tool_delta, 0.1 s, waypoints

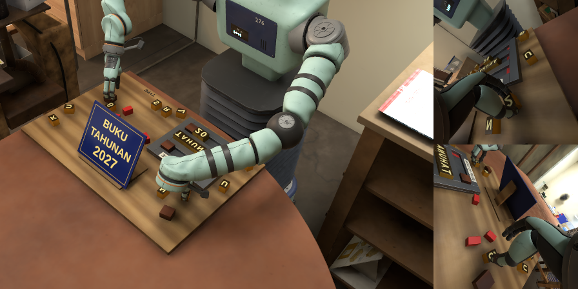R -244 932 1133, 0 100 0, -18 0 -98, 42, tips 13 12 105, 17 67 106, 4 67 105. L 2 991 795, 0 100 -1, -18 -1 -98, 27, tips 12 -19 105, 18 -58 106, 4 -59 106. Base. Camera 1771, 6 71 70, 100 -9 0

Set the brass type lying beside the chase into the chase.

R500500501500501500501t500500500i500500500m500500500 L500501501500500500485t501487496i499509497m500503499 B500501500
